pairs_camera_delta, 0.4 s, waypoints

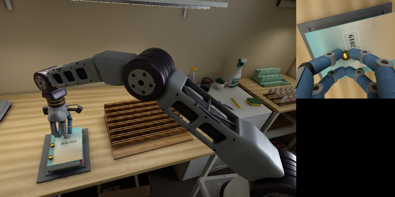R -354 148 708, -7 86 51, 13 51 -85, 8, tips 19 -11 146, 18 12 145, -18 5 146, -18 -6 145. Base. Camera 1458, 10 -81 -58

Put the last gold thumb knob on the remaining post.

position x=-65 y=-5 z=-11 rotation rx=+4.4 ry=-38.4 rz=-17.5 grip=-8 thumb thumb_x=+0 thumb_y=+10 thumb_z=-5 index index_x=+1 index_y=-14 index_z=-5 middle middle_x=+0 middle_y=-15 middle_z=-7 ring ring_x=+0 ring_y=+14 ring_z=-7 | base forward=+0 left=+0 turn_left=+0.0
